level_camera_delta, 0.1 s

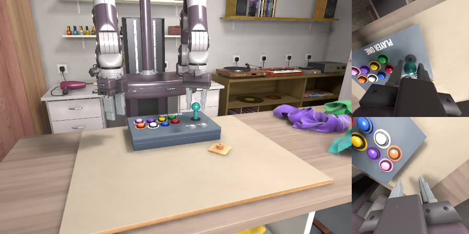R -201 249 709, 0 100 0, -37 0 -93, 45. L 74 245 781, 0 100 1, 97 0 -25, 40. Base. Camera 353, 0 34 94, 100 0 0

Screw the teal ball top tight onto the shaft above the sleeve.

R500500500 L500500500500500499485 B500500500
